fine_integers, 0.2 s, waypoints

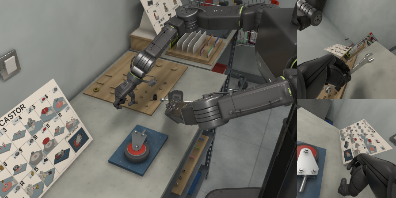R 625 -83 141, 0 0 -100, 90 43 0, 15, tips 14 20 91, 14 59 91, 5 36 62, -9 34 56, -18 33 50. L 390 -206 62, -8 -56 -82, 11 82 -57, 1, tips 12 -37 102, 19 -50 104, 5 -50 105, -8 -36 47, -18 -35 43. Base. Camera 580 904 938, -4 -79 -61, -100 5 0
62546,-8275,14107,16751,26568,18,1501,1423,1987,9070,1403,5874,9150,514,3623,6204,-876,3353,5552,-1810,3263,4996,39019,-20636,6205,-1947,-29549,9225,79,1248,-3696,10230,1919,-5031,10439,521,-5040,10499,-823,-3601,4665,-1836,-3466,4293,0,0,0

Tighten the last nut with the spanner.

62546,-8261,14110,16752,26566,14,1512,1344,2005,9047,1399,5885,9154,515,3623,6214,-880,3355,5546,-1794,3262,4997,39088,-20587,5928,-1935,-29483,9347,21,1291,-4142,10084,1883,-4751,10347,480,-4777,10357,-829,-3615,4637,-1780,-3388,4362,-2,4,4
